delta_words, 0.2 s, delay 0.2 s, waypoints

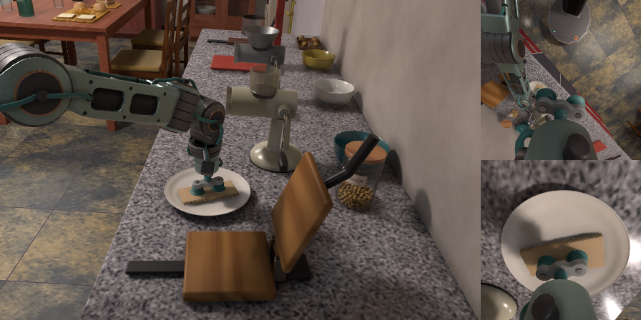R -40 532 758, 7 100 7, -93 9 -37, 0. L -345 53 707, 0 100 0, -54 0 84, 40. Camera 544, 3 51 86, 100 -6 0

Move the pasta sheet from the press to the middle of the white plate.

R down 2 tipaway 0 open 40 L right 1 near 1
